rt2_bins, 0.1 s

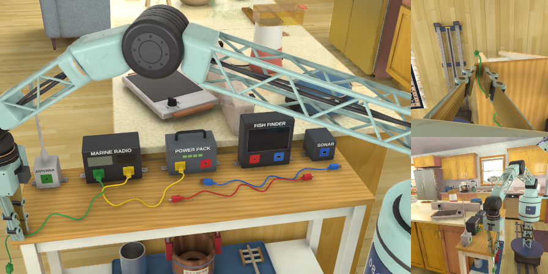R 1006 -361 24, 1 -1 -100, -22 -98 0, 21. Base. Camera 694 669 916, -17 -83 -53, -98 19 1

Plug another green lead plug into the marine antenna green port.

0 128 128 128 128 128 128 253 128 128 128
